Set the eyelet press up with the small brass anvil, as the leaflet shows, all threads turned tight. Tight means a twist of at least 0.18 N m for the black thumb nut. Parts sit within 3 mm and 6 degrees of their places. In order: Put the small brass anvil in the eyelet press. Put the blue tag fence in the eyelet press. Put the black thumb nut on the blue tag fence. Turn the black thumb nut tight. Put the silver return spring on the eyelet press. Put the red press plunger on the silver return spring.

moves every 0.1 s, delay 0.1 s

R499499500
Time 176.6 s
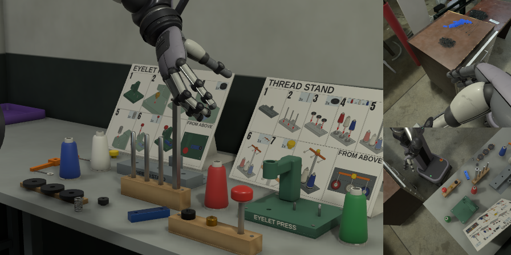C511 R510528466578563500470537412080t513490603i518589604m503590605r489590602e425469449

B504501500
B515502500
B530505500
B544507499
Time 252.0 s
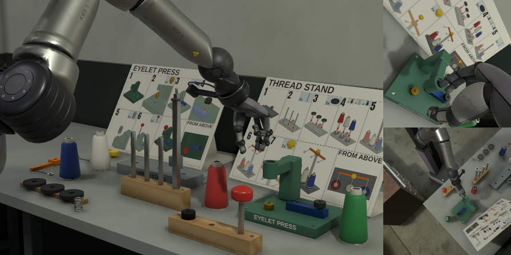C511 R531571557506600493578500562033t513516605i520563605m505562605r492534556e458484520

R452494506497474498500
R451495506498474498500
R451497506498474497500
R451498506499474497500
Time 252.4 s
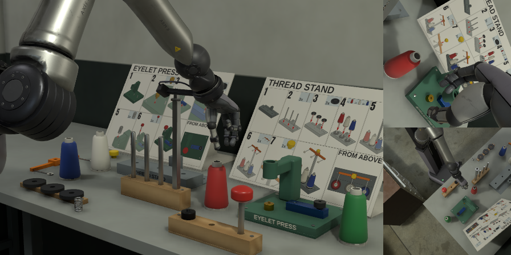C511 R516570559511599492558500582033t513516605i520563605m505562605r492534556e459476508

R452500505499474497500
R452501505499475497500
R452502505499475497500
R452504505499475497500
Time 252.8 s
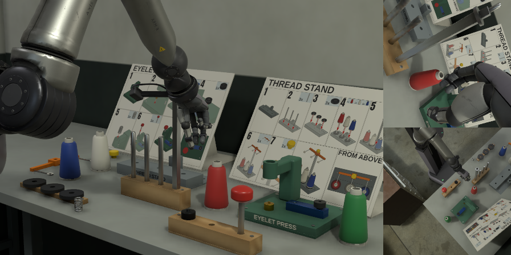C511 R502570561517598495533500595033t513516605i520563605m505562605r492534556e463472497

R452505506499474497500
R452507505499474497500
R452508505500474497500
R453509505500474497500
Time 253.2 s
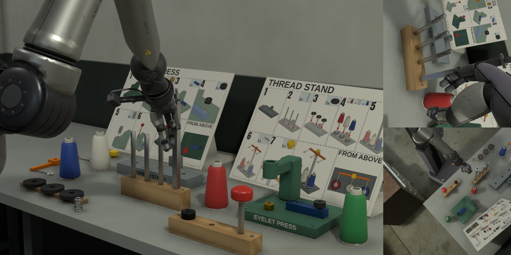C511 R487572563521598499505500600033t513516605i520563605m505562605r492534556e467472493

R453510505500474498500e521510499
R454512505500474497500e521512503
R454512505501474497500e521514507
R455514505501474497500
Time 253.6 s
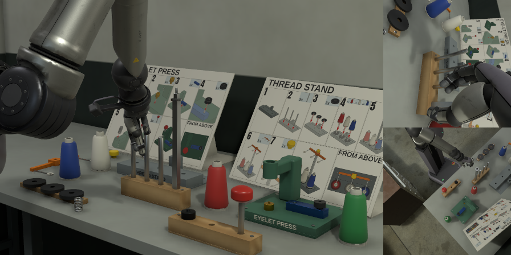C511 R472575564524597505477501597033t513516605i520563605m505562605r492534556e472475492

R455515505502474498500
R456516506502475498500
R457518505502475498500
R458519505502475497500
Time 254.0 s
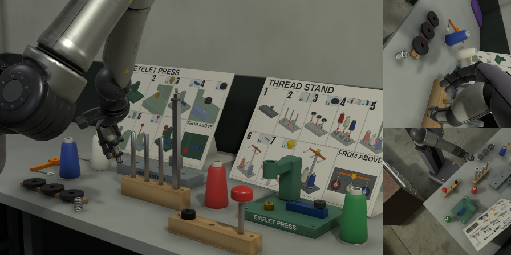C511 R458580566524596514451500587033t513516605i520563605m505562605r492534556e478479496

R458521506502474498500
R457524506502475498500
R458528507502477498500
R462529507502483499500
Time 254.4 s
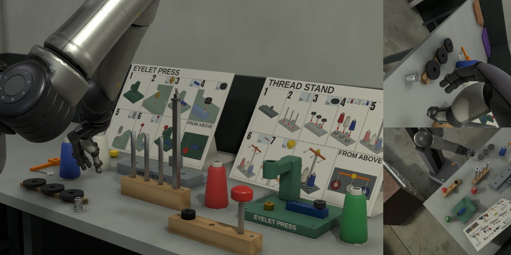C511 R445587568522595522429501570033t513516605i520563605m505562605r492534556e481486505

R468529507502488499500
R478523506501493500500
R487517504
R494510502
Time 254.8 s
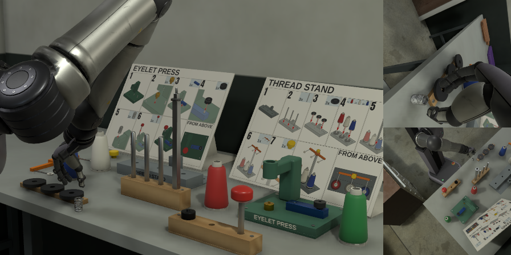C511 R436596571520594526420501560033t513516605i520563605m505562605r492534556e481495516

R497505501
hold
hold
hold
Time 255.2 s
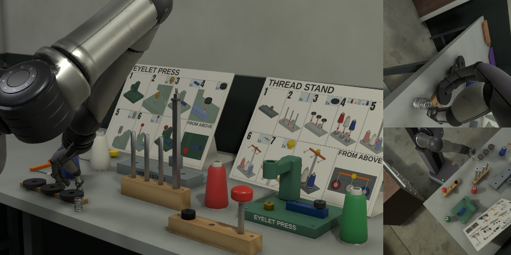C511 R435598571520594526419500559033t513516605i520563605m505562605r492534556e481497518

hold
hold
R500500500
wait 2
R501504501
R502509502
R503515504501500500500
R504519505
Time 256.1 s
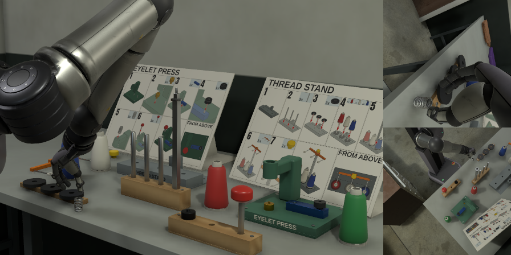C511 R435599572520594526419500559033t513516605i520563605m505562605r492534556e482498518

R504520506
R504519505
R503515504e506517505
R502511503e505513503
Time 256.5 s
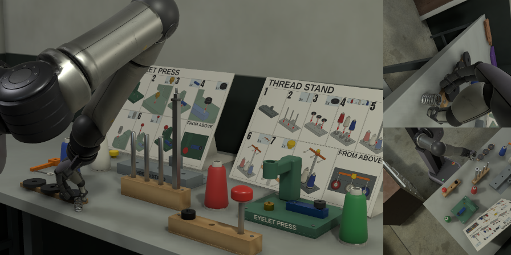C511 R437605573520594527419500559033t513516605i520563605m505562605r492534556e484504521

Re504509501
R500503501
hold
hold
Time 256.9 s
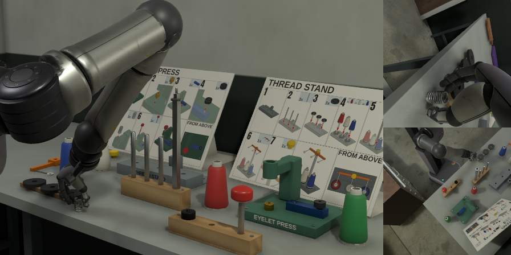C511 R438608574520594527419500559033t513516605i520563605m505562605r492534556e485508521

hold
hold
R498499499t500505500i500495500m500495500
hold
Rt500505500i500494500m500495500
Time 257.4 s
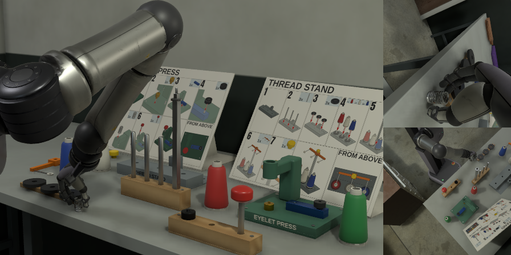C511 R438608574520594527419500559029t513518605i520560606m505560605r492534556e486508521

Rt500505500i500494500m500495500
Rt500505500i500494500m500495500
Rt500505500i500494500m500494500
Rt500505500i500494500m500494500
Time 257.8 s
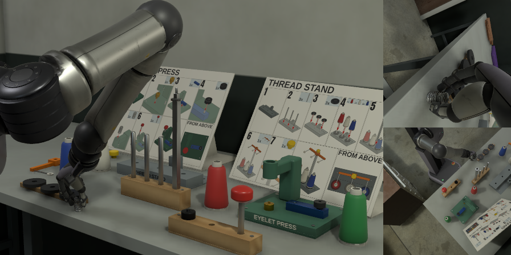C511 R437608574520594527419500559016t513524605i520553606m505554606r492534556e485508522

Rt500501500i500499500m500494500
Rt500504499i500498499m500498499
Rt501510497i499496498m500498498r500500498
Rt501513496i499495498m500497497
